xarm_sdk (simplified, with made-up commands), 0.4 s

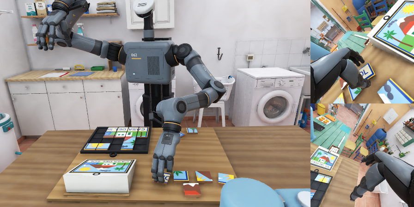R 562 -200 453, 0 0 -100, 100 0 0, 96, tips 17 -13 122, 29 106 123, 6 107 125, -18 107 121. L 694 250 44, 0 0 -100, -100 3 0, 57, tips 17 -10 124, 27 -84 125, 6 -84 125, -13 -40 67. Base. Camera 1251 410 497, -90 -29 -34, -29 96 -3
right.set_servo_cartesian([562.0, -200.0, 452.8, -179.9, -0.1, 89.9])
right.set_gripper_position(850)
right.move_thumb(16.8, -12.7, 121.9)
right.move_index(29.1, 106.0, 123.5)
right.move_middle(5.6, 107.0, 124.6)
right.move_ring(-18.0, 106.8, 121.1)
left.set_servo_cartesian([694.3, 250.5, 43.7, -179.8, 0.1, -91.9])
left.set_gripper_position(507)
left.move_thumb(16.7, -10.0, 123.6)
left.move_index(26.9, -83.6, 124.5)
left.move_middle(5.6, -84.0, 124.9)
left.move_ring(-13.1, -40.2, 66.7)
base.move(0.0, 0.0, 0.0)

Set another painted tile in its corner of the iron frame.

right.set_servo_cartesian([562.2, -200.3, 452.6, -179.9, -0.1, 89.9])
right.move_index(29.1, 105.9, 123.5)
left.set_servo_cartesian([695.7, 248.7, 25.5, -179.8, 0.1, -91.9])
left.set_gripper_position(419)
left.move_thumb(16.8, -16.6, 123.6)
left.move_index(26.8, -77.3, 124.5)
left.move_middle(5.6, -77.7, 124.9)
left.move_ring(-13.1, -40.2, 67.7)
